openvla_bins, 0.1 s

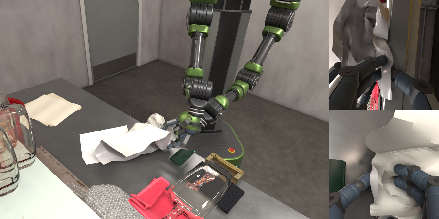R 5 118 916, -77 62 19, -61 -79 10, 30, tips 0 -24 146, 12 23 147, -12 23 147. L 26 106 1010, -85 24 -46, -6 83 55, 0, tips 0 5 146, 12 -4 148, -12 -5 147. Camera 1403, 7 -83 -55

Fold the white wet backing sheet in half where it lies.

129 122 125 125 128 125 62 128 128 128 128 128 128 128 128 128 128 128 128 128 128 128 0 128 128 128 128 128 128 128 128 128
